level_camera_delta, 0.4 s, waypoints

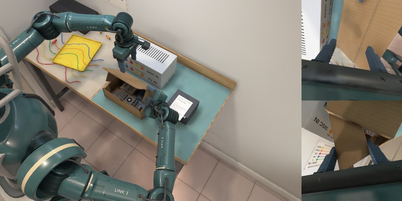R -16 876 570, -43 49 76, -45 61 -65, 67. L -88 757 653, 2 100 1, -53 2 -85, 70. Base. Camera 1002, 1 85 53, 100 -1 0

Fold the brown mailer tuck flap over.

R500500500500500500494 L497530477500505503501 B500500500
